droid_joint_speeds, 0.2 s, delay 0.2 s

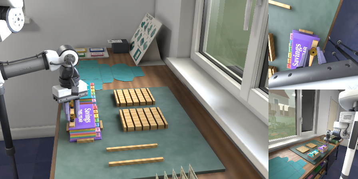R joints 117 71 -95 130 73 -98 76, 475 -271 102, 0 1 -100, -89 -45 0, 25. Torso joints 674. Base. Camera 521 -1247 627, 17 90 -40, 98 -17 2

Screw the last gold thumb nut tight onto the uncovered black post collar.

[-0.01, 0.02, -0.02, 0.03, -0.03, -0.01, 2.12, 1.00, 0.002, 0.000, 0.000, 0.00]
